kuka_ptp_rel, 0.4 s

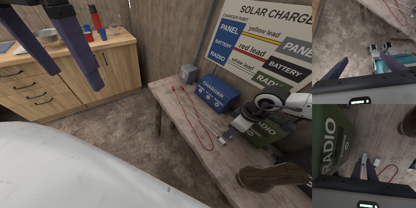R joints 100 38 -117 99 -90 68 1, 481 -200 17, 6 -4 -100, -85 52 -7, 18. L joints 11 129 31 122 -34 99 -136, 248 278 358, 0 0 -100, 0 -100 0, 128. Torso joints 327. Base. Camera 141 31 493, 60 26 -76, 40 -92 0

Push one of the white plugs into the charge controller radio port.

R: PTP_REL {A1 0.85, A2 -3.84, A3 3.95, A4 -5.13, A5 3.76, A6 2.85, A7 -23.94}
R: GRIP(0.0)
